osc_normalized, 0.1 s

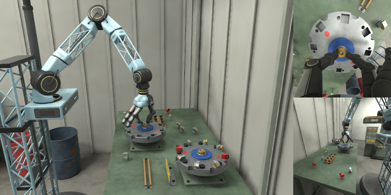R 621 -8 1006, 1 0 -100, -89 -47 -1, 21, tips 0 -23 176, 30 124 157, 0 21 178, -30 125 157. Base. Camera 631 -1371 1595, 0 95 -31, 100 -1 -3

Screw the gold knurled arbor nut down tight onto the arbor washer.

[0.001, -0.003, -0.001, 0.004, 0.001, 0.236, 0.73, 0.000, 0.000, 0.000, 0.000, 0.000, 0.000, 0.000, 0.000, 0.000, 0.000, 0.000, 0.000, 0.000, 0.000, 0.000]
